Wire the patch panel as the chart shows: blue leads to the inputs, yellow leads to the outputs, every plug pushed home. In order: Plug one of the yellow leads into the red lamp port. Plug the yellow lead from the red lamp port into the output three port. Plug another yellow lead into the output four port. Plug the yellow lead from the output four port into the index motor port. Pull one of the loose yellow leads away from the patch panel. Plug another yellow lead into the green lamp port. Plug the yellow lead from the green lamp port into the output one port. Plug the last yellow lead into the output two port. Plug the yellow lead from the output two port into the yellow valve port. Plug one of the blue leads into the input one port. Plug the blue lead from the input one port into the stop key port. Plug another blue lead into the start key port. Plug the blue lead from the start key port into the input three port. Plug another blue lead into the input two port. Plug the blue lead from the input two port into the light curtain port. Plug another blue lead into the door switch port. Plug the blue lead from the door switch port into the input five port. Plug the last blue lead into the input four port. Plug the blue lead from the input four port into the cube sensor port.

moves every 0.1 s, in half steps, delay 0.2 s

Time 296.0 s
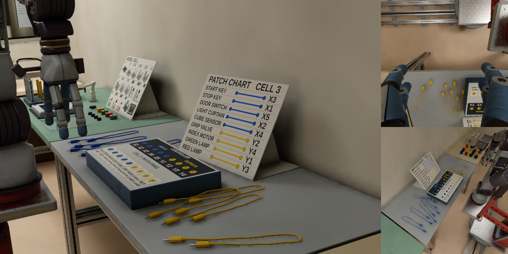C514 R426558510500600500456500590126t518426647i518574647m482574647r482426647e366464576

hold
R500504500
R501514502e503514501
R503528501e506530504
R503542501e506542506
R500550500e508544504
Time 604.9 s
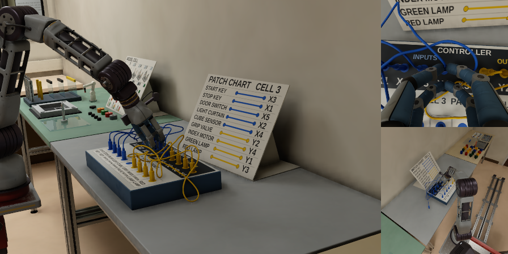C514 R461605640539589523551500414002t518493646i518510646m482506646r482494646e359507659

R497520499
R498522501
R498528501
R498532501
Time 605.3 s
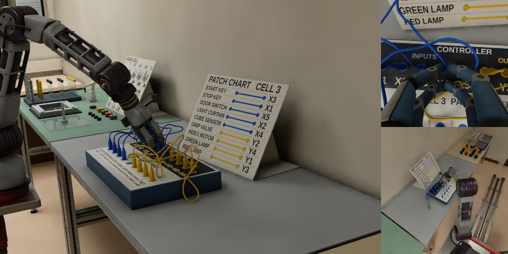C514 R461606640540589523551499414000t519494646i518510646m482505646r482495646e359507659

R499532503
hold
R499530503500500506500
hold
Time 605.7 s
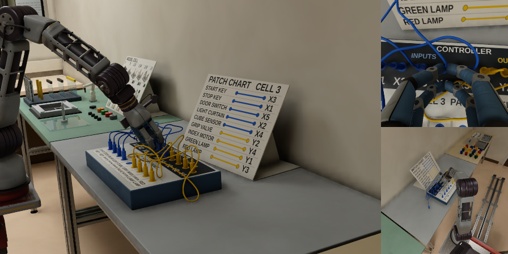C514 R461606640542588523551499414000t519494645i518510645m482505646r482495646e358507659

R499528503i500483493r500517491
R499514503t500506497i500488495m500489494r500511494
R499502503t500498500i500497499m500500498r500500498
R501500502t500492501i500504501m500508500r500492500
Rt499492501i500505502m500509501r500492501
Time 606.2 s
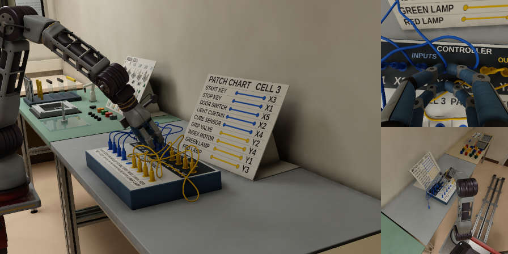C514 R461606640541588523551499414000t519494645i518510645m482505646r482494646e358507659

R501496502t499493501i500506502
R500490500t500497501i500503501
R500490500t501500500i500501500
Rt500501500r500499500
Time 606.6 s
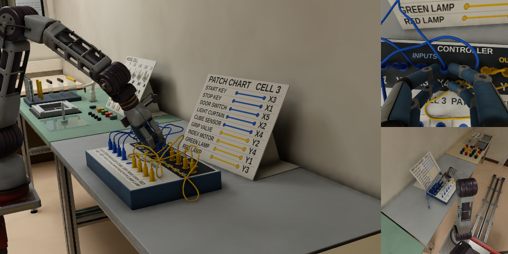C514 R461606640540589523551500414015t518484647i518515647m482514646r482487646e359507659

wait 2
R502500499t500504500i500496500m500496500r500504500
R503500501t500505500i500494500m500495500r500505500
R503500501t500505500m500495500r500505500
Rt500505500i500494500m500495500r500505500
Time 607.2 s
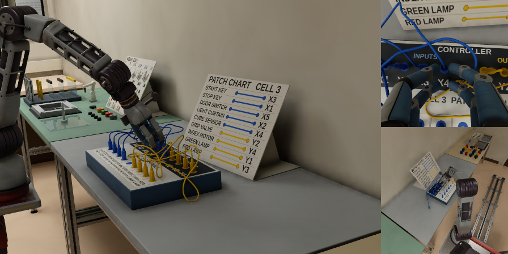C514 R461605640539589523551500414010t518487647i518513647m482513647r482487647e358507659

Rt500501500i500499500m500495500r500505500
R500502500m500495500r500505500
R500504500t500506497i500491496m500494497r500506497
R500506500t500511495i500484493m500488493r500512493
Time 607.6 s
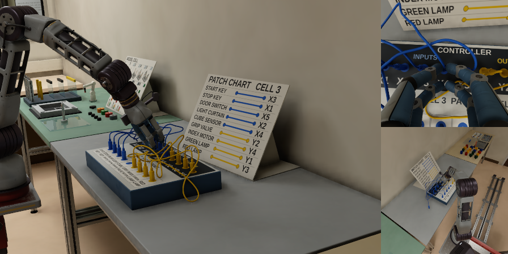C514 R461605640539589523551500414004t518490647i518510648m482508647r482492647e358507659

R500510500t500515493i500479490m500483490r500517490
R498516501
R498520501
R498522501
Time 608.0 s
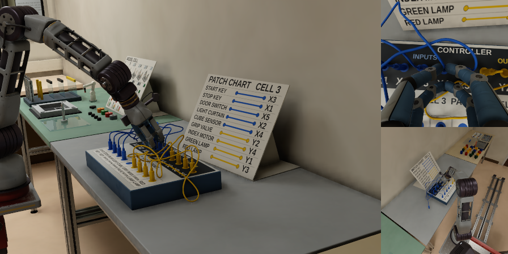C514 R461605640540589523551500414002t518491646i518509647m482506646r482495645e359507659

R500524500
R500526500
R500522500
hold
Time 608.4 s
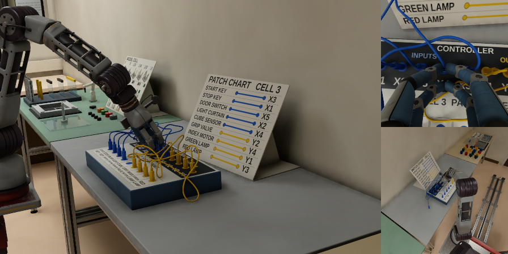C514 R461607640540589523551500414001t519492646i518508646m482505646r482495645e359507658

hold
R501516502t500512495i500484493m500486493r500513493
R501510502t500504498i500493497m500496497r500503497
R501506502t500495500i500505500m500507500r500492500
R501504502t500492500i500509501m500511501r500489501
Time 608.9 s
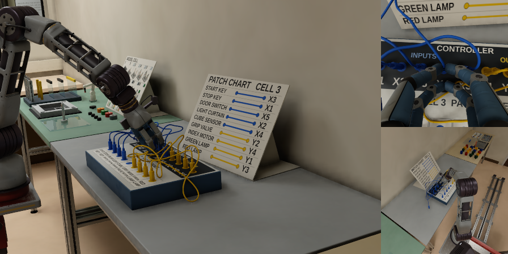C514 R461608640541588524551500414001t519491646i518508646m482506646r482495645e359507658

R500500500t500492501i500509501
R500494500i500507501
R497486499t500499500i500502500
R497476499
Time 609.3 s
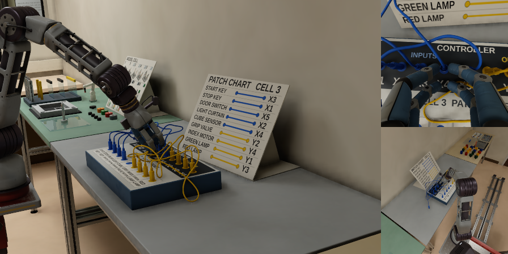C514 R461608640540589523551500414016t519484646i518515646m482514646r482485646e359508658

R495458497500504506500i500499500
R491444499498506513500
R485428507497510522500
R479424519497514530500
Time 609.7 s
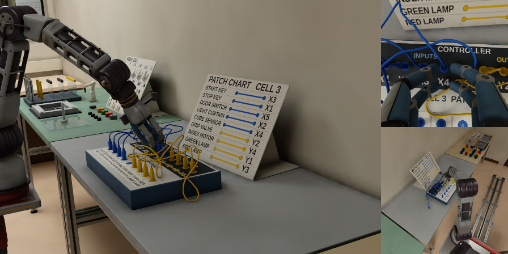C514 R460603640538590523550501413019t519483646i518518647m482516646r482483646e357507659

R470432537497518535500
R462448552495518537500
R460466566495516537500
R460482572495516537500
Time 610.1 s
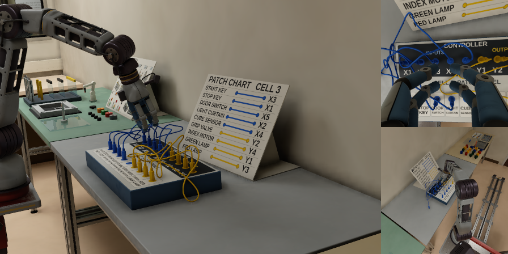C514 R455589644522596518541508409018t519483646i518517647m482516646r482483646e355505663

R459492574497518537500
R459498574497518537500
R462502576497516537500
R462502576497516535500
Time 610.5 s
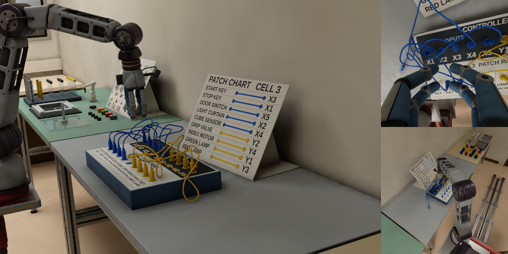C514 R446583658499599513526513404018t519483646i518517647m482516646r482483646e355505668

R462502576497516535500
R461502574497516537500
R464504575497516537500
R463502573497518537500
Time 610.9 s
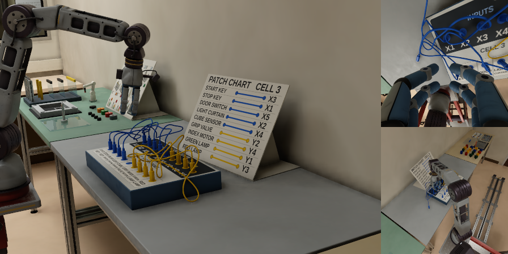C514 R437583673476596512511515402018t519483646i518517647m482516646r482483646e359506672

R463504573497518537500
R465508573497518535500
R465520568497516535500
R470536562497516537500
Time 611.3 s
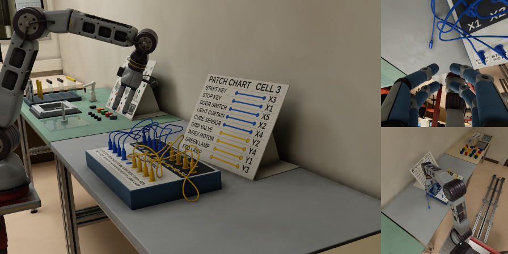C514 R428584688453587513495513401018t519483646i518517647m482516646r482483646e365509676

R478554549497518537500
R485570537497518537500
R493578523497518535500
R498580513498516532500
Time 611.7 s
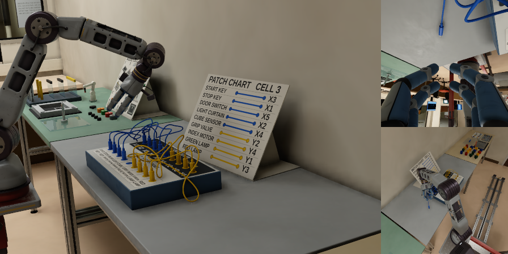C514 R421590701435574517481507402018t519483646i518517647m482516646r482483646e374513680

R502572506499512523500
R501558502499506511500
R500532500499502503500
R500512500
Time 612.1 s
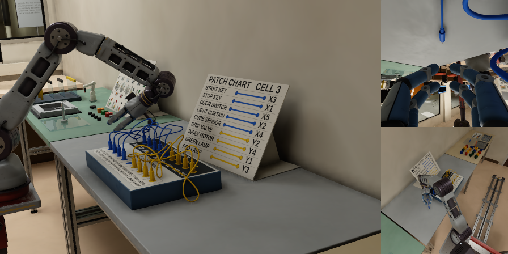C514 R420607705422557524470499405018t519483646i518517647m482516646r482483646e389524681

hold
hold
R500506500
R501516502
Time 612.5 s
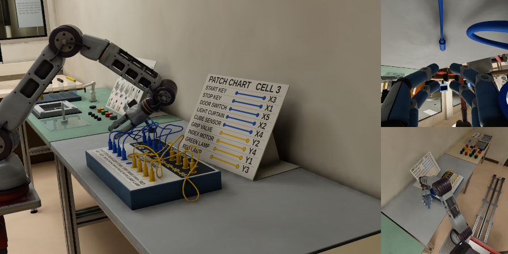C514 R420610705421557524469498405018t519483646i518517647m482516646r482483646e390524681

R503526503
R503532503
R501534502
R498532501
